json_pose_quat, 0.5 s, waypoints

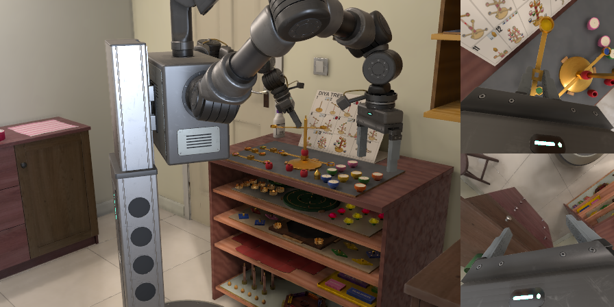R 382 -495 271, 0 0 -100, 0 100 0, 110. L 607 395 136, 45 -22 -87, -44 -90 0, 21. Base. Camera -263 -1435 619, 29 91 -29, 95 -30 -2
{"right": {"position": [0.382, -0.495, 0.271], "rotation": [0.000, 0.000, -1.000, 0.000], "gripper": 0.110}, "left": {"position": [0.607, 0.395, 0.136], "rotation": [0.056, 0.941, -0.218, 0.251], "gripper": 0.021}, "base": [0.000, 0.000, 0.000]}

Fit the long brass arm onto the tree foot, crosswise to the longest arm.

{"left": {"position": [0.579, 0.291, 0.211], "rotation": [-0.022, 0.963, 0.081, 0.257], "gripper": 0.015}}
